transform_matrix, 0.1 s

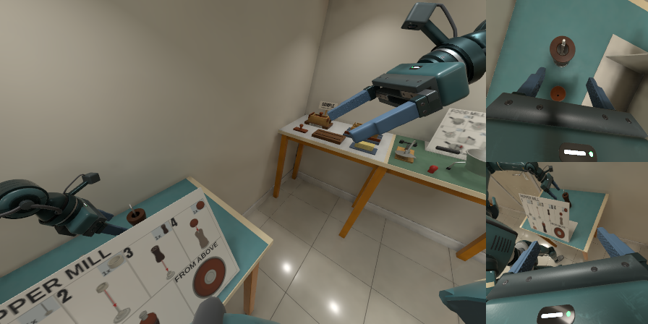R 362 -241 475, 22 76 -61, 94 -33 -7, 110. L 463 308 163, 32 -28 -90, -67 -74 -1, 80. Base. Camera 117 -15 579, 82 -13 -56, -16 -99 0
right matrix: 0.250 0.943 0.220 0.362 0.562 -0.326 0.760 -0.241 0.788 -0.067 -0.611 0.475; gripper: 0.110
left matrix: 0.667 -0.672 0.322 0.463 -0.611 -0.741 -0.280 0.308 0.427 -0.009 -0.904 0.163; gripper: 0.080
base: 0.000 0.000 0.000

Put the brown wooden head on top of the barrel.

right matrix: 0.250 0.943 0.220 0.363 0.562 -0.326 0.760 -0.241 0.788 -0.067 -0.612 0.475
left matrix: 0.560 -0.785 0.266 0.454 -0.717 -0.620 -0.319 0.323 0.415 -0.011 -0.910 0.142
